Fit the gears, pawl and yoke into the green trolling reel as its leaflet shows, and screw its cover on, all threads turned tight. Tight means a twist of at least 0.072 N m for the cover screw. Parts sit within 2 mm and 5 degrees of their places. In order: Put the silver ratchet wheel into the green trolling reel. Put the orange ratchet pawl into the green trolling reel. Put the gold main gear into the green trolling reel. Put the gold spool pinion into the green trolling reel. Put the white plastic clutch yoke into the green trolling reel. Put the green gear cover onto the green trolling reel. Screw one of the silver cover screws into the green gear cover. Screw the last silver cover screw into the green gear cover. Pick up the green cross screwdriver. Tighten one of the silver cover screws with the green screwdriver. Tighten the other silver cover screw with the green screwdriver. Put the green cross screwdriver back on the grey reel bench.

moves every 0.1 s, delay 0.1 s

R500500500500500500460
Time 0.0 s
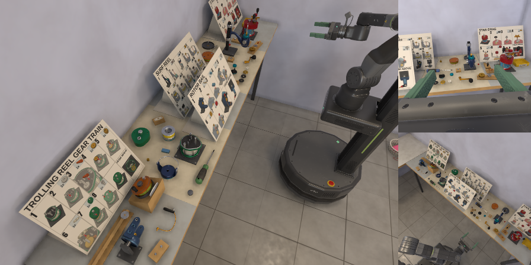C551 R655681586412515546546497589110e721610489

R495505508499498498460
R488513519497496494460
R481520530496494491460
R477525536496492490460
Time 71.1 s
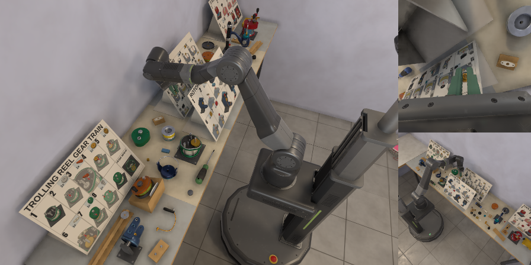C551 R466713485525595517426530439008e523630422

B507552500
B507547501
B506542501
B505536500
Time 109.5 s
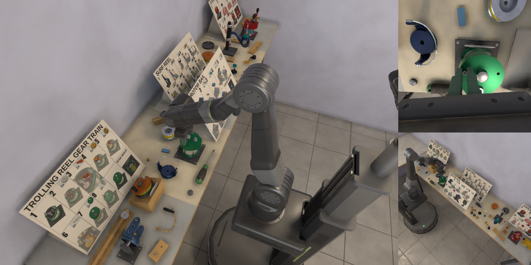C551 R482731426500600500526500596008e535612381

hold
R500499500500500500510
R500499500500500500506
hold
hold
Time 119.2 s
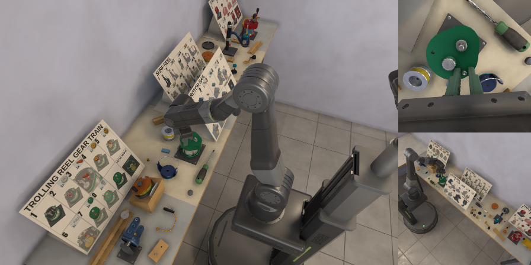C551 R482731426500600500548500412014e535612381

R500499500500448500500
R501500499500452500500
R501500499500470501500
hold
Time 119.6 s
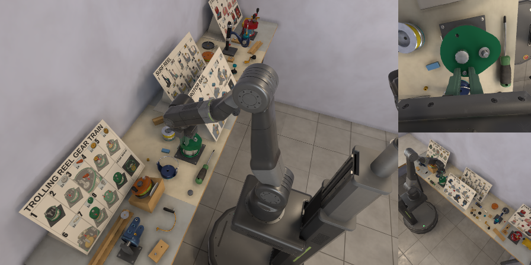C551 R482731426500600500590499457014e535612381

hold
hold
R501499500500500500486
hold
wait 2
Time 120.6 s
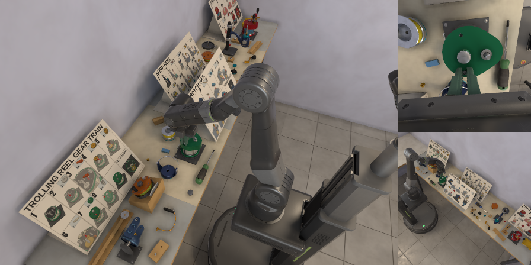C551 R482731426500600499591500458008e535612381

R501500499500549499500
R501500499500553499500
R501500500500554500500
R501500500500554500500
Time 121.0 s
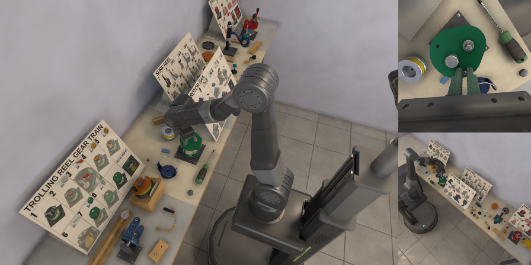C551 R482731426500600500529500404008e535612381

R501500500500553500500
R501500500500553500500
R500500500500554500500
R501500500500554500500
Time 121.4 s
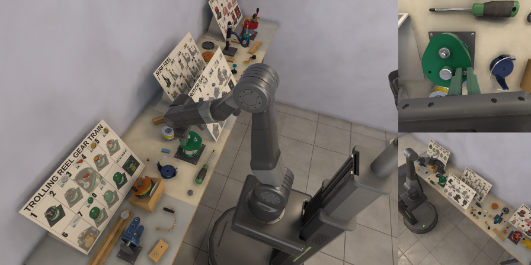C551 R482731426500600500459500409008e535612381

R501499500500554500500
R501499500500554500500
R501499500500553500500
R501499500500553500500
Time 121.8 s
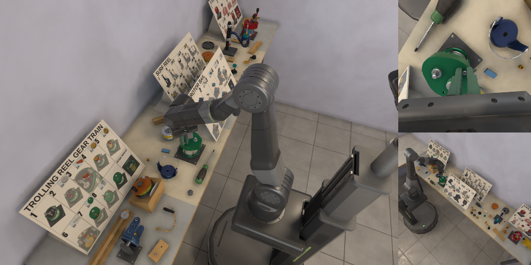C551 R482731426500600500405500469008e535612381

R501499500500554500500
R501499500500554500500
R501499500500553500500
R501499500500553500500
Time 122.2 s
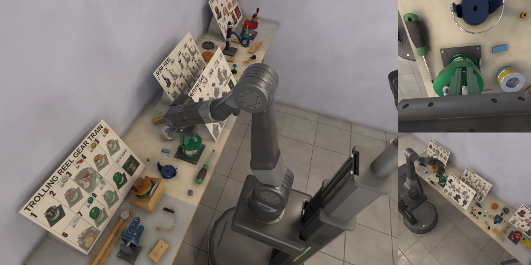C551 R482731426500600500413500549008e535612381

R501499500500554500500
R501499500500554500500
R501499500500553500500
R501499500500553500500
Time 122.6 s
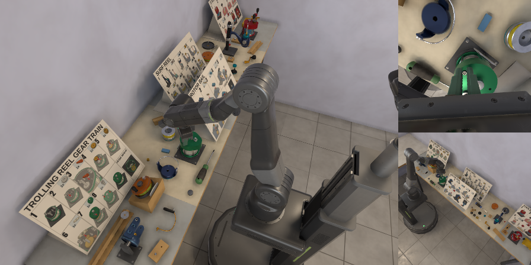C551 R482731426500600500487500599008e535612381

R501499500500542500500
R501499500500520499500
hold
hold
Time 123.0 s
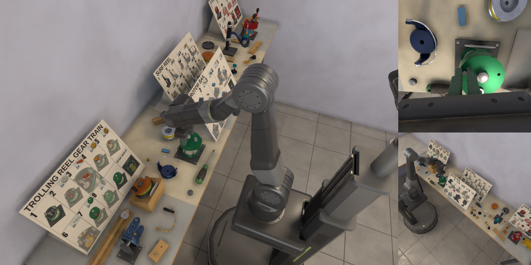C551 R482731426500600499525500597008e535612381

R501499500500500500510
R501499500500500500506
hold
hold
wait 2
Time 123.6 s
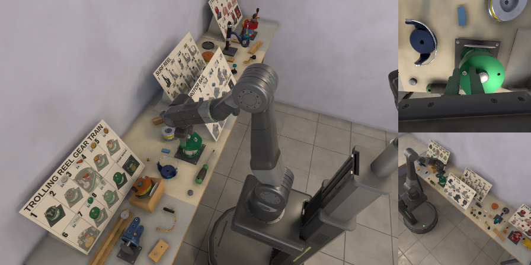C551 R482731426500600499525501597014e535612381

R501500499501498501500
R501500499501492501500
R501499499500484500500
R500499499500470500500
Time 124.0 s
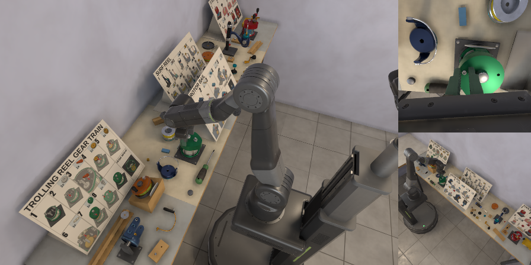C551 R482731426500600500520500598014e535612381

R500500500500456500500
R501500500500450500500
R501500500500449500500
R501499499500449500500
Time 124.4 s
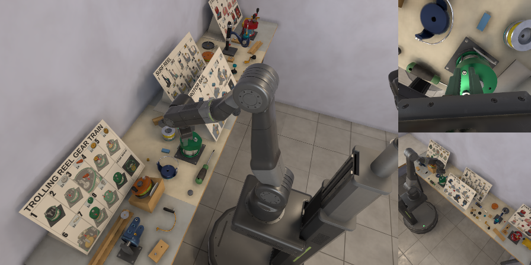C551 R482731426500600500460500592014e535612381

R501499499500449500500
R501499499500449500500
R501500500500449500500
R500500500500449500500
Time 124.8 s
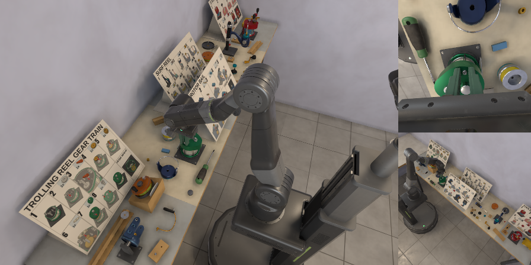C551 R482731426500600500407500537014e535612381

R500500500500449500500
R501499499500449500500
R501499499500449500500
R500500500500449500500
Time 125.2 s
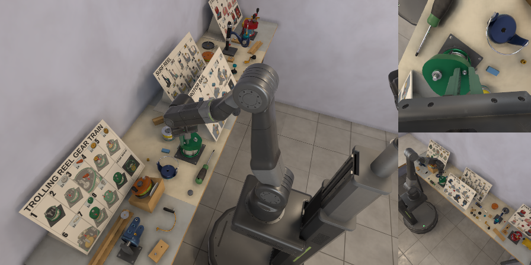C551 R482731426500600500413500451014e535612381

R500500500500449500500
R501499500500449500500
R501499499500449501500
R501500499500449501500
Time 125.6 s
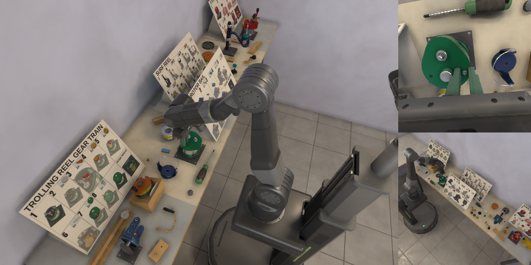C551 R482731426500600500464500407014e535612381

R501500500501449500500
R500499500501449500500
R500499499500449500500
R501500499500449500500
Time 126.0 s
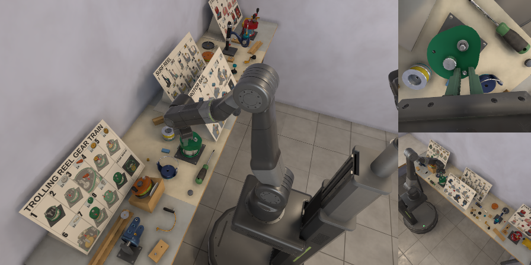C551 R482731426500600500541500409014e535612381

R501500500500450500500
R501499500500450500500
R500500500500449500500
R500500500500449500500
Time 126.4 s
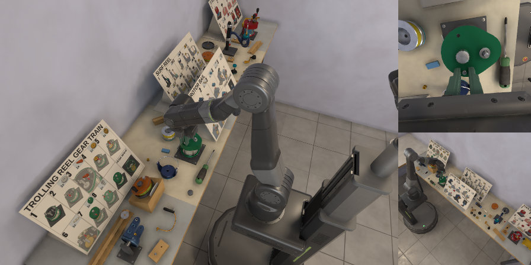C551 R482731426500600500593500464014e535612381

R501500499500452501500
R501499499500471501500
R501499500500490500500
hold
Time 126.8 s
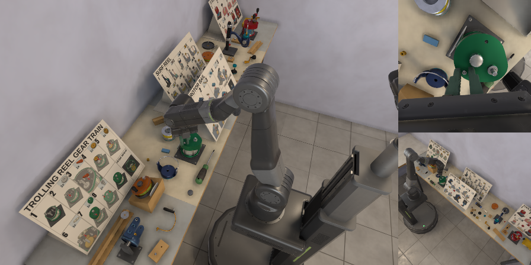C551 R482731426500600500596500528014e535612381

hold
R500500499500501500486
hold
hold
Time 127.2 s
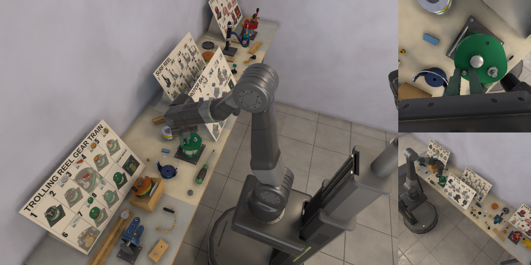C551 R482731426500600499596500529014e535612381

R501499500
hold
hold
R501499500500504501500
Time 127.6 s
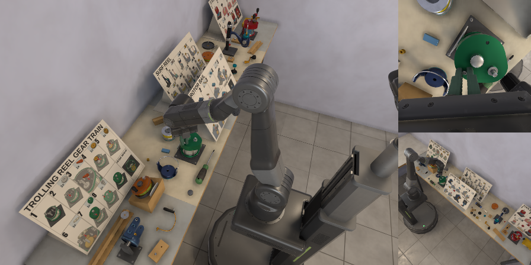C551 R482731426500600499596500529008e535612381

R501499500500523500500
R501499500500543500500
R501499500501552500500
R501499500501553500500
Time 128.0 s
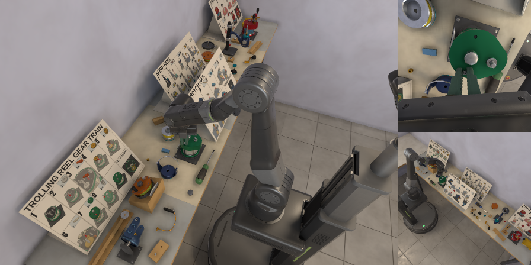C551 R482731426500600499599500484008e535612381

R501499500500553500500
R501499500499554500500
R501499500500554500500
R501499500500554499500
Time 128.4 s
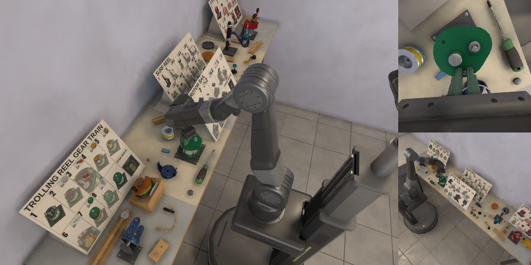C551 R482731426500600500546500411008e535612381

R501499500500554500500
R501499500500553500500
R501499500500553500500
R501499500500554500500
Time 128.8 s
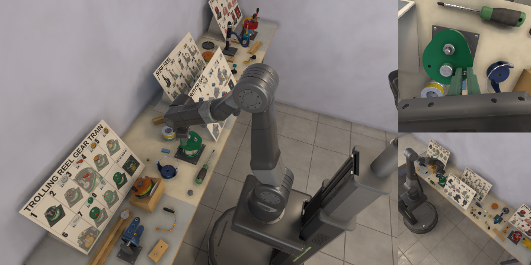C551 R482731426500600500476500403008e535612381

R501499500500554500500
R501499500500554500500
R501499500500554500500
R501499500500553500500
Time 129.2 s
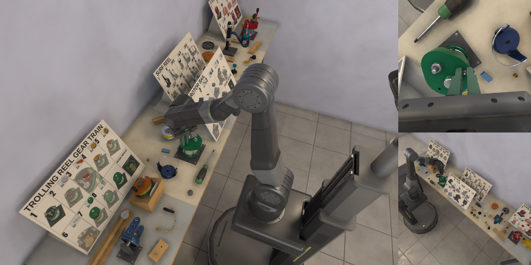C551 R482731426500600500407500462008e535612381

R501499500500553500500
R501499500500554500500
R501499500500554500500
R501499500500553500500
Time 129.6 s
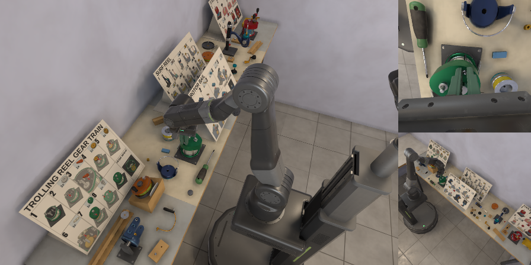C551 R482731426500600500406500533008e535612381

R501499500500553500500
R501499500500550500500
R501499499500531500500
R500499499500511500500
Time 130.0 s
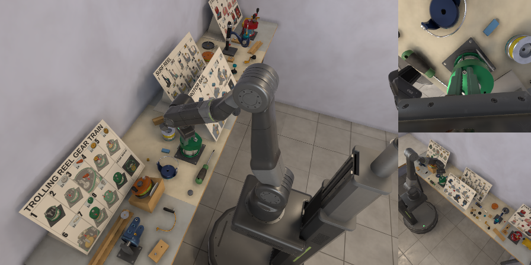C551 R482731426500600499453501588008e535612381

hold
hold
R500499499500500500510
R500499499500500500506
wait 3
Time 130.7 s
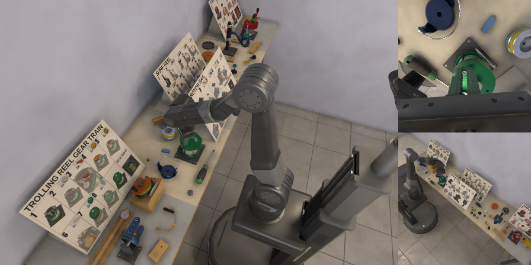C551 R482731426500600500457501590008e535612381

hold
R501498500
R501490500
R501481498500499500500
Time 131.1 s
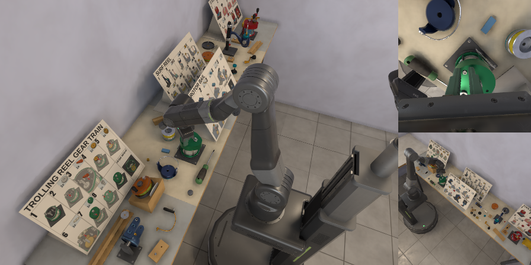C551 R482731426500600499457501590014e535612381

R499473489500493500500
R496471478500486501500
R493481463500478500500
R490492451499472500500
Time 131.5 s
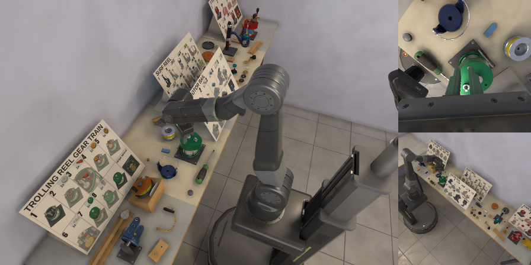C551 R481720421500600500448500585014e542609376

R488498444498470500500
R487500441498471500500
R487501439498472500500
R487501439498472500500
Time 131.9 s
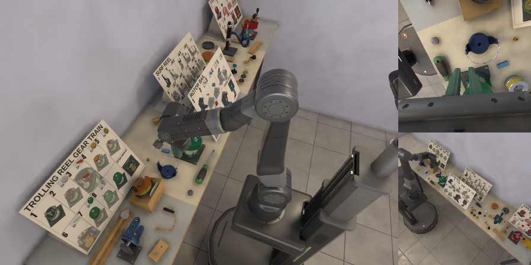C551 R475718398500600498416501555014e545608369

R487501439498472500500
R487503439498472501500
R488506440498472501500
R488509440498472500500
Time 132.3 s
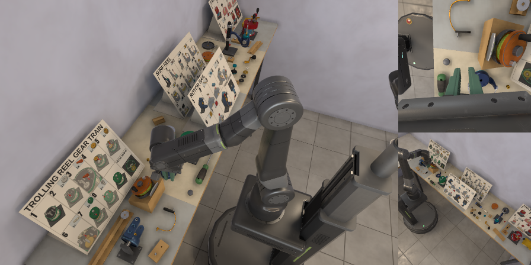C551 R469719371501600497401502514014e544608362

R488513441498473500500
R487517442498475501500
R486519443499475502500
R486520444500474502500
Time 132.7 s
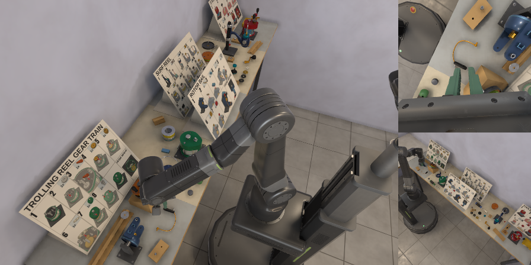C551 R463724344502600496404501473014e536611354

R487521449501474502500
R489522455501476502500
R493524468501482501500
R495523482500489501500
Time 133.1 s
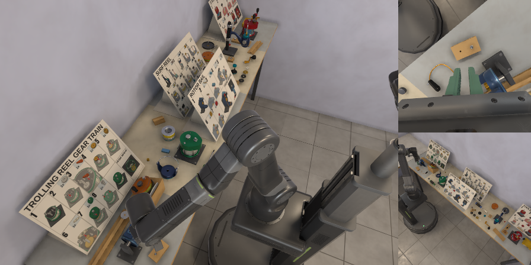C551 R457735320501600500423500436014e524618339

R498514493500495501500
hold
R501500500
hold
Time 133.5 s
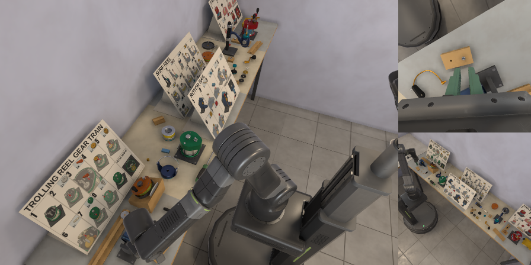C551 R455740317500600500428500430014e521620337

hold
hold
R501499502
hold
hold
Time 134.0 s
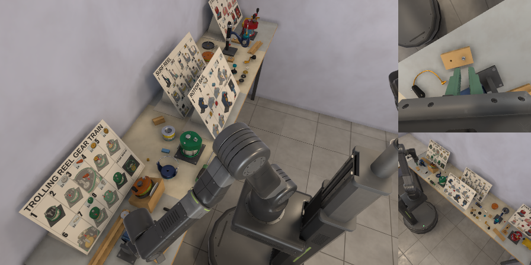C551 R456740317500600500428500431014e521620337

R501500501
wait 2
R501501500500500500506
R502504499
R504510497
R506516496
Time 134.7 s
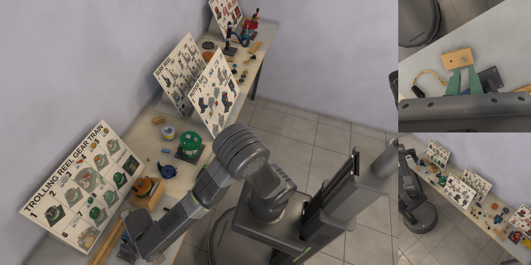C551 R456741317500600500428500431014e521620336

R506518497
R504517498
R503513499
R502508499
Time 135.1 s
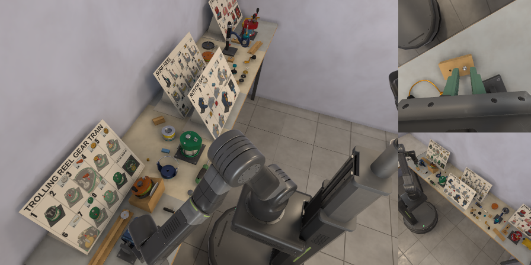C551 R458749315500600500428500431020e518623333

R501504500
R500502501
hold
hold
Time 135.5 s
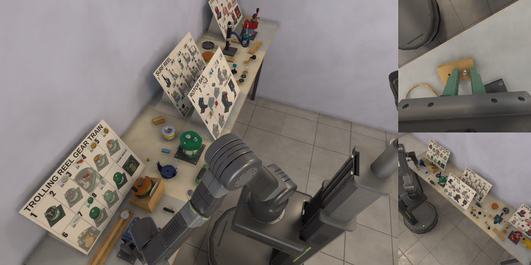C551 R458752315500600500428500431020e517624332

hold
R501499500499500500480
hold
hold
hold
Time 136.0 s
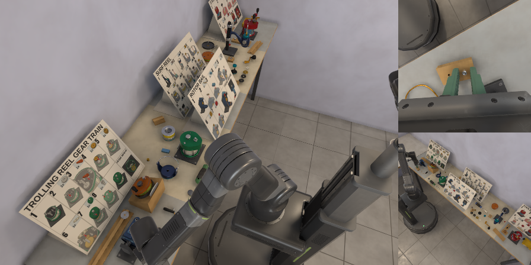C551 R458752314500600499428500431009e517624332

hold
hold
R501495501
R501486501
R502475506
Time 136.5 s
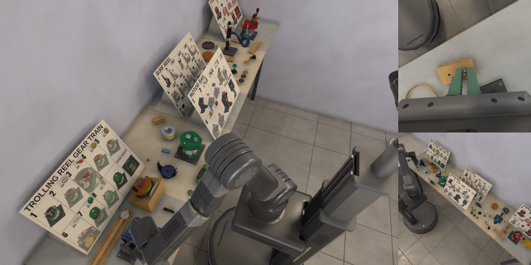C551 R458750315500600500428500431008e518622333

R503467514499500500500
R507467527498500498500
R511473543497500497500
R514479553498501497500
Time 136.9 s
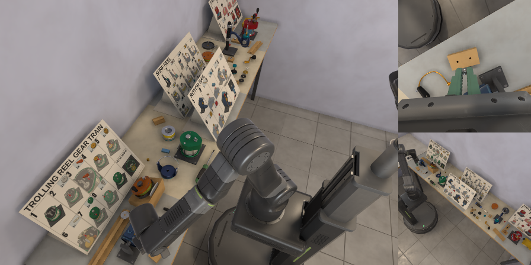C551 R460737323502600497428499430008e527615344

R516481556500501496500
R516482556502502496500
R515483557503503498500
R515483558504504499500
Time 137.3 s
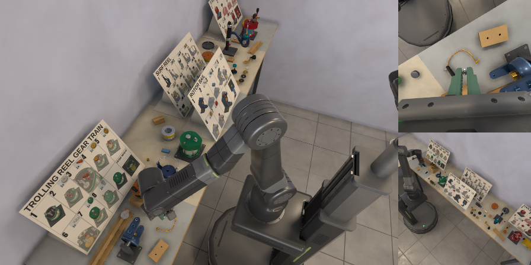C551 R466730345506600496427502432008e533612353

R514484558505504501500
R513487558505503502500
R513488559505503503500
R513489559504503503500
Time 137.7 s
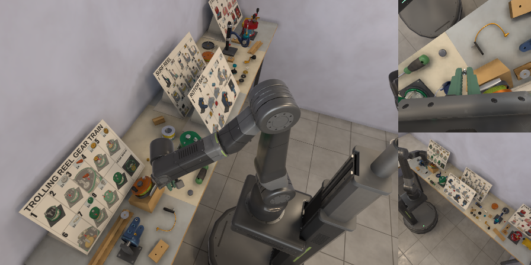C551 R473722374505600501423504437008e545608363

R513490559503502502500
R513490559502501501500
R512490559501501500500
R512492559499501500500
